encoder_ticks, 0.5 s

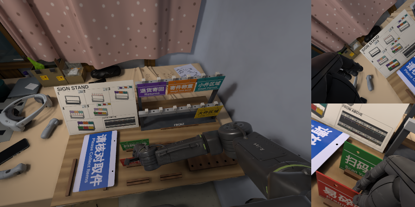R joints 48 20 -104 98 10 -60 113, 380 53 129, -13 34 -93, 99 0 -14, 0, tips 13 34 104, 20 43 106, 5 44 105, -9 34 53, -18 33 48. L joints 72 134 -45 141 114 -63 16, 266 386 581, 0 0 -100, -100 0 0, 81, tips 13 10 103, 18 -89 104, 3 -90 105, -11 -90 102, -24 -88 86. Torso joints 915. Base. Head -8 50. Camera 128 -9 821, 64 -9 -77, -14 -99 0
2596,2278,869,3166,2160,1368,3335,0,13,34,104,20,43,106,5,44,105,-9,34,53,-18,33,48,2870,3578,1536,3652,3340,1326,2227,81,13,10,103,18,-89,104,3,-90,105,-11,-90,102,-24,-88,86,915,0,0,2048,1956,2617

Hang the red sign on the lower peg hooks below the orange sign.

2648,2294,904,3211,2285,1344,3280,0,15,47,99,18,36,102,5,38,102,-9,34,50,-17,33,45,2869,3578,1536,3652,3340,1326,2227,81,13,10,103,18,-89,104,3,-90,105,-11,-90,102,-24,-88,86,915,0,0,2048,1956,2617
